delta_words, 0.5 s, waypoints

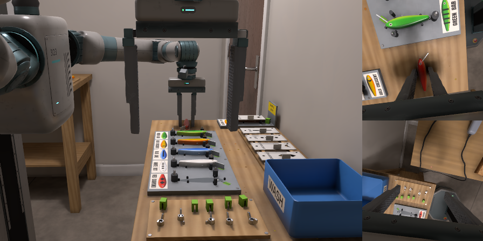R 5 134 442, 0 100 0, -99 0 -11, 128. L 21 344 1131, 0 100 0, -100 0 -1, 34. Base. Camera 350, 0 28 96, 100 0 0

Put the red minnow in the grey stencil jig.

R right 0 L right 0 tipaway 0 close 18 B500500500
